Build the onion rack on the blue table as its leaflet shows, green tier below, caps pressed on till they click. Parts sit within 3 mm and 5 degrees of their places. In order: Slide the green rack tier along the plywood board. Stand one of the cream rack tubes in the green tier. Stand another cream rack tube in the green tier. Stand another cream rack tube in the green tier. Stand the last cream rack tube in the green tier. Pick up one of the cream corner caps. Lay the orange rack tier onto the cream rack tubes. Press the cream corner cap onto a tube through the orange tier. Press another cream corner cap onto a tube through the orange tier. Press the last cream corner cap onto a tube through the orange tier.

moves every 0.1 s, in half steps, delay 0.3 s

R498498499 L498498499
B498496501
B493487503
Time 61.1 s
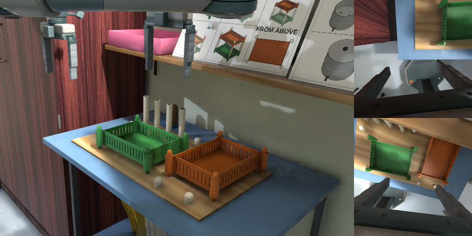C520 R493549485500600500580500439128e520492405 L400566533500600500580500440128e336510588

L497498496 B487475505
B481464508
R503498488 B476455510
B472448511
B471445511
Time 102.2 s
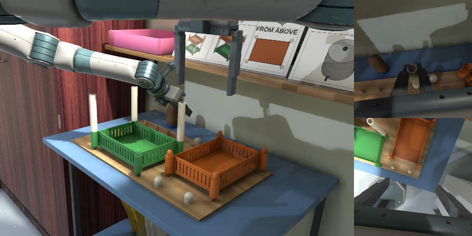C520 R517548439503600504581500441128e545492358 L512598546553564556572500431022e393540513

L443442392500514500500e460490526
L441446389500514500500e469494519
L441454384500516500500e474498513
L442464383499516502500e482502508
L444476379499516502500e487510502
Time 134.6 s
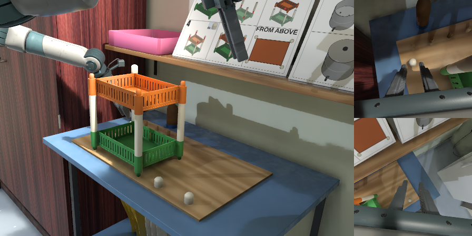C520 R538530445538592504510500400031e543471363 L453613568540587530560500420035e345529533

L516536512
L511526509
L508520507
hold
hold
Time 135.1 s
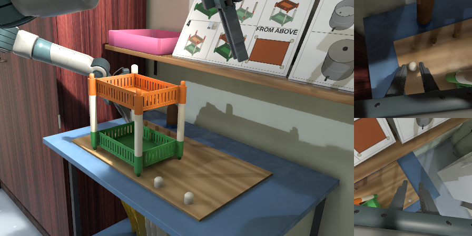C520 R538530445538592504510500400031e543471363 L457622571540587530560500420035e352533531

hold
L498498499500500500465
hold
hold
hold
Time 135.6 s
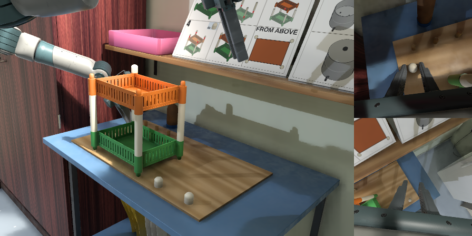C520 R538530445538592504510500400031e543471363 L458624572540587530560500420034e354534530

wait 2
L492484493
L485468489
L476448482
L467432472
L460412461500496500500e445456520
L454396451500492500500e443448520
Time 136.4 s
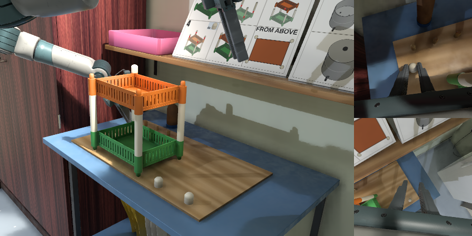C520 R538530445538592504510500400031e543471363 L457622571540587530560500420024e352534531

L452386443500488500500e446446518
L452382439500488500500e450446515
L457384434497488501500e461448512
L460384432497490501500e471448511
L466384426497490501500e478448511
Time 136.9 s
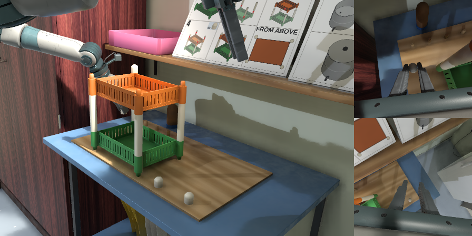C520 R537530445538592504510500400031e543471363 L449604563539586532563500422024e340525535

L468386422499492502500e492448509
L473388418499492502500e500450509
L476388416499494502500e509448508
L478394409499494502500e518444508
R498498499 L476402404
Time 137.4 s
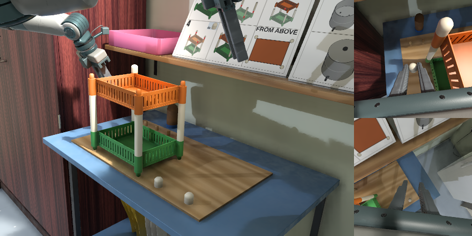C520 R537530445538592504510500400031e543471363 L441579548537586535569500427024e332513537

L472418395499496502500
L468438393499496502500
L470464407
L475488431
L484500459
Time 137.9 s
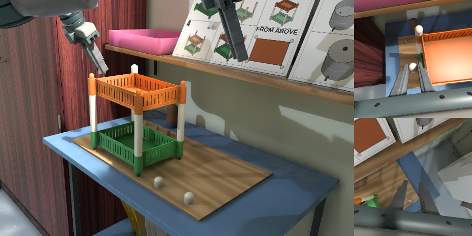C520 R538530445538592504510500400031e543471363 L436557529535586536572500430024e335502539

hold
hold
hold
hold
L497506498
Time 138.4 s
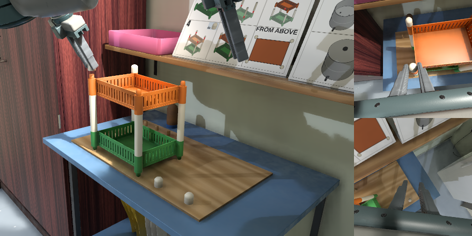C520 R538530445538592504510500400031e543471363 L432553516534587536573500431024e340501539

L497516498
L497524498
L497528498
L497528498
L498526499
L498524499
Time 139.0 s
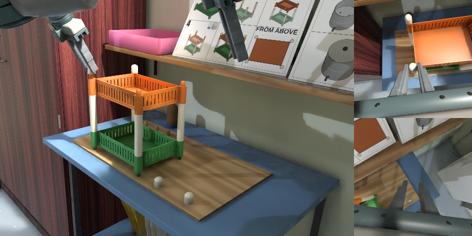C520 R538530445538592504510500400031e543471363 L432556515534587536573500431024e339502539

L498522499e496510500
L497520498
hold
L497506498
L497494498
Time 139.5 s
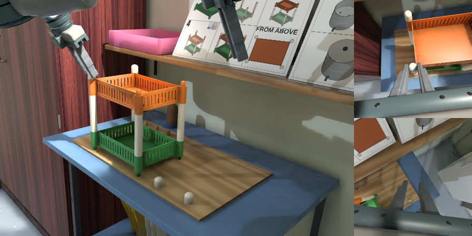C520 R537530445538592504510500400031e543471363 L432560515535586537573500431024e339506539

L498492499
hold
hold
hold
hold
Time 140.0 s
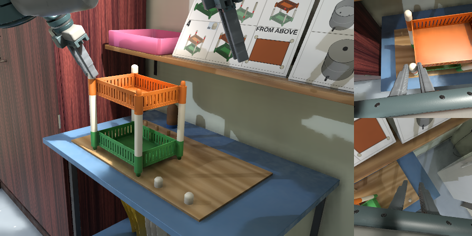C520 R538531445538592504510500400031e543471364 L432560516534587536573500431024e339505539

hold
hold
L497502498
L497504498501500498514
L497506498
hold
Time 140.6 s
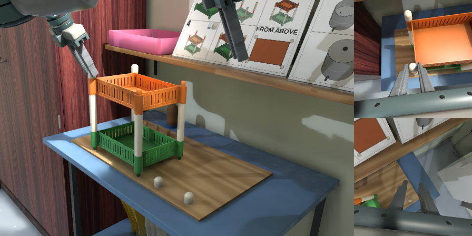C520 R538530445538592504510500400031e543471363 L432559515534587536573500431024e339504539

hold
hold
hold
L492484493
L487470486
L482458479
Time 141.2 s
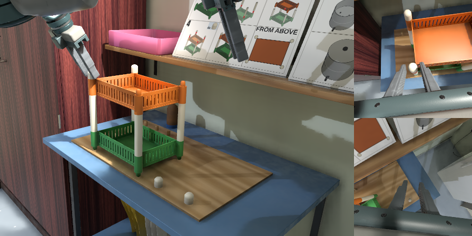C520 R538530445538592504510500400031e543471363 L432560515535587536573500431038e339505539

L483458470
L497476452499502502500
L515502433496504503497
L533534417e595524489
L546554406498504503500e615540482
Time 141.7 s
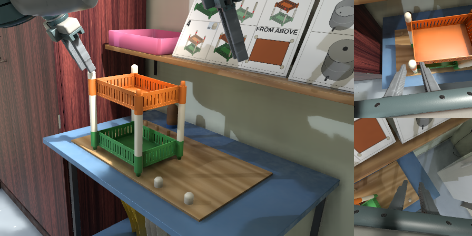C520 R538530445538592504510500400031e543471363 L430554512535586536573500431038e339502539

L554566404498504503500e622552475
L558572404499504502500e619560468
L559576407497504501500
L560576410497504501500
L561576412
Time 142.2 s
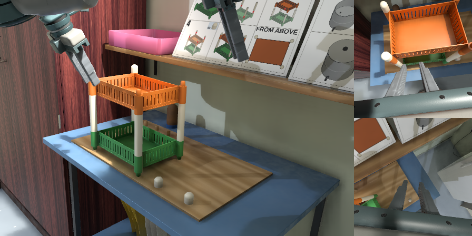C520 R538530445538592504510500400031e543470363 L438563494533588534571500429035e359507537

L562578413500504500500
L565578417500504500500e587562439
L566580420501506498500e579558437
L572580426499506497500e570554436
L574580429499506497500e564552435
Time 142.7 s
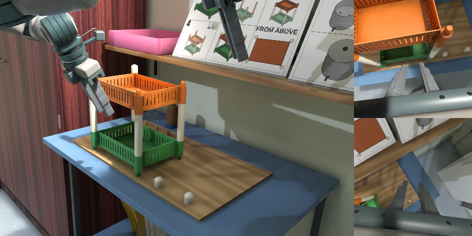C520 R538530445538592504510500400031e543470364 L452580475533589532569500428035e383521526

L581580438499508497500e557548436
L585580447502510497500e551544437
L587580459503512495500e544538442
L586576470503512495500e537532450
L572558483503510495500
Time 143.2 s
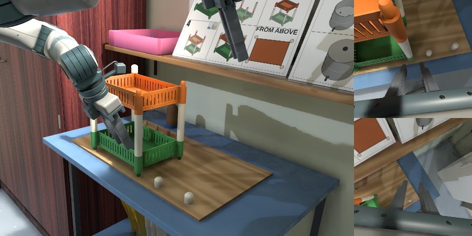C520 R538530445538592504510500400031e543470364 L469598460535588531566501425035e399533512

L551540492500508496500
L527518497500506496500
hold
hold
hold
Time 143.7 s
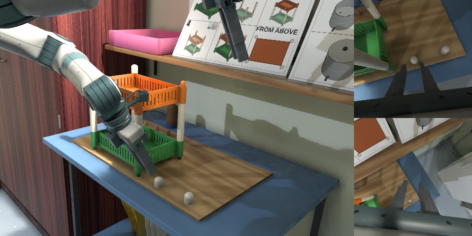C520 R538530445538592504510500400031e543471364 L484612454539587530561501420035e407540501

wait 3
L497498501
hold
hold
L503508504
L508518507
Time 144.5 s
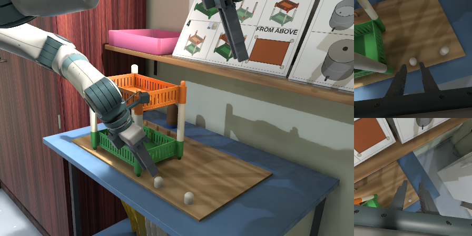C520 R538530445538592504510500400031e543471364 L485612454540586530560500420035e407540501

L515536513
L521546516
L521546516
L516536512e501510489
L511526509
L508520507
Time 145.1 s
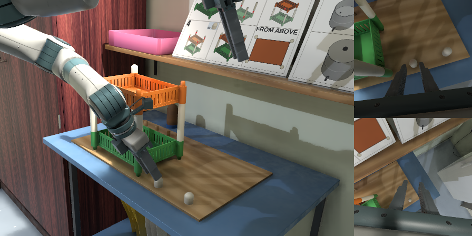C520 R538530445538592504510500400031e543471364 L488617456540587530560500420035e407543499

hold
L501506503
hold
L498498499500500500465
hold
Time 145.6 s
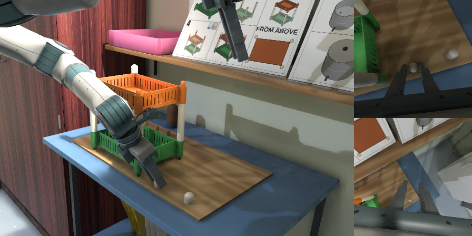C520 R538530445538592504510500400031e543470364 L491624459540587530560500420035e407545498

hold
hold
hold
hold
L491484495
L484470491
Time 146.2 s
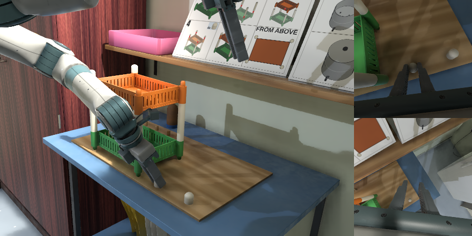C520 R538530445538592504510500400031e543470364 L491624459540587530560500420024e407545498

L477450485
L471434482e504472518
L470410483500502500500e507456525
L470388488500504500500e508440530
L472372493500506500500e506430533
L471364498e507426532
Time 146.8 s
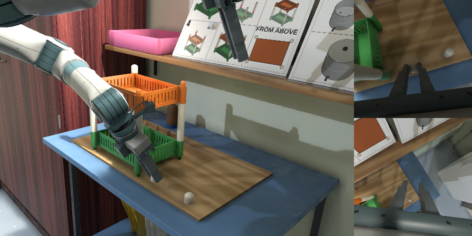C520 R538530445538592504510500400031e543470364 L488617456540587530559500420024e406542500

L475360500502506501500e508422530
L474360501502506501500e508420527
L475360504501506503500e504414530
L474362510499506502500
L472364521500506500500
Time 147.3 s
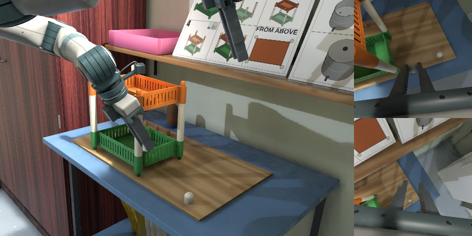C520 R538530445538592504510500400031e543470364 L482591455542586528557499418024e408528507

L471372534500506500500
L474398554
L480428569
L489464569
L494486559500498500500
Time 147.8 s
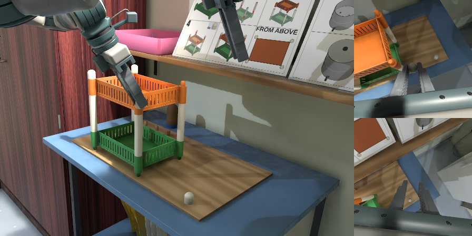C520 R538530445538592504510500400031e543470364 L477562458543586526552499415024e406511513

L497498537
hold
hold
hold
hold
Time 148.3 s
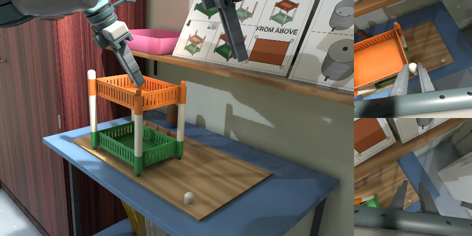C520 R538530445538592504510500400031e543470364 L475554471543587526552500415024e397505521

hold
L498506499
L500514500e501502498
L500524500e498512499
L498530499e498514499
L497530498e496522500
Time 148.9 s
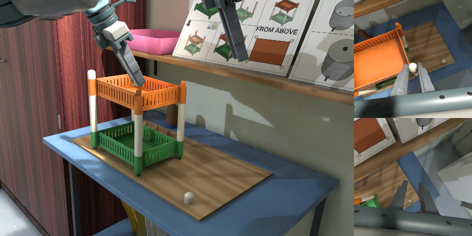C520 R538530445538592504510500400031e543470364 L475554472543587526552500415024e397505521

L496528500
L496524500
L496522500
L498522499
L498518499
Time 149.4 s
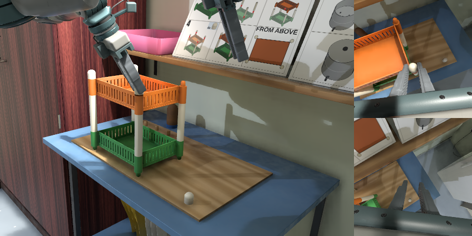C520 R538530445538592504510500400031e543470364 L475560472543587526552500415024e396508521

L498508499
L497496501
L498494499
hold
L497494498
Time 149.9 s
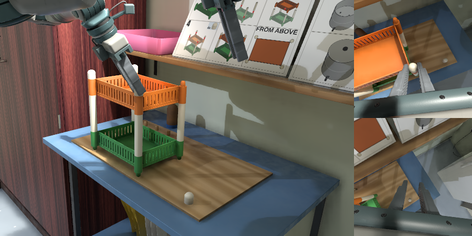C520 R537530445538592504510500400031e543471364 L475560472544586527553500415024e396509521

hold
hold
hold
L497500501
L498504499503500499514
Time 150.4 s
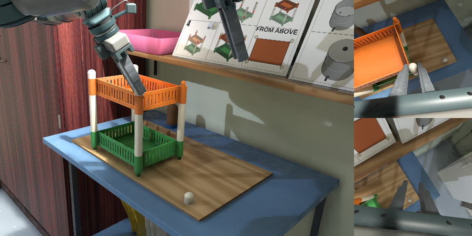C520 R538530445538592504510500400031e543470364 L475560472543587526552500415024e396509521

hold
L497502498500500500500
hold
hold
hold
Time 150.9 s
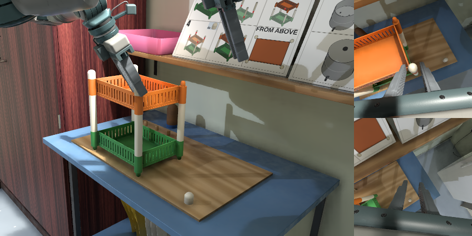C520 R538530445538592504510500400031e543470364 L476561472543586527552500415038e396509521

L491486495
L483472490
L476456482
L474454474500502500500
L481470457499504502500
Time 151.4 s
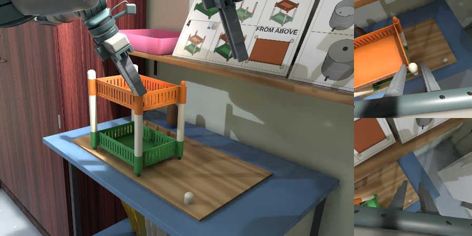C520 R538530445538592504510500400031e543470364 L475560471543587526552500415038e396509521

L492498441498508503500
L512536429498510503500
L529566427498512503497e551536455
L548590435498512503500
L557600447498512503500
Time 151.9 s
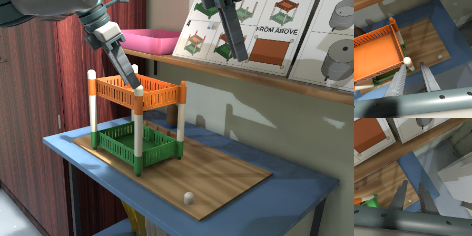C520 R538530445538592504510500400031e543470364 L472554463543587524550500413038e399506520

L561604456498510503500
L564606460498510503500
L565606461498512503500
L565608461499514502500e528554449
L565608461497514501500
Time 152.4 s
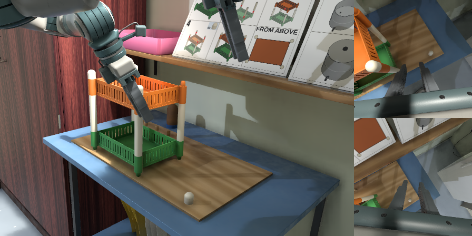C520 R538530445538592504510500400031e543471364 L483574451541589520543500410035e409516510

L564606463497514501500
L564604463497512501500
L561598465499512502500
L548578472500510500500e521536450
L533554482500508500500
